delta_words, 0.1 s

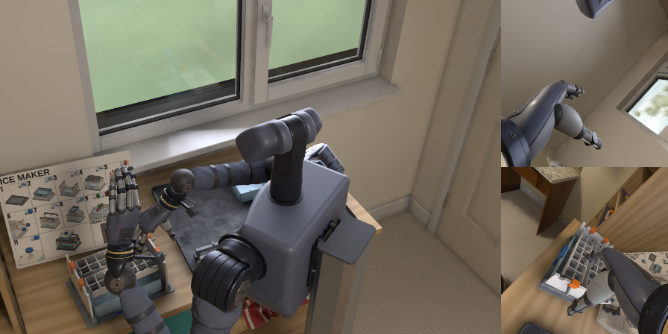R -241 1364 1273, 0 100 0, -87 0 -50, 96, tips 15 -12 123, 23 106 124, 6 106 125, -10 41 66, -21 39 60. L -272 943 1067, -36 -47 81, -49 83 26, 96, tips 15 12 123, 21 -106 124, 4 -106 125, -13 -107 122, -28 -104 102. Base. Camera 1532, 2 64 77, 100 -3 0

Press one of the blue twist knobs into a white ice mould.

R right 8 up 4 away 6 cw 1 close 11t500510501i500486501m500488500r500500500l500500500 B500500500
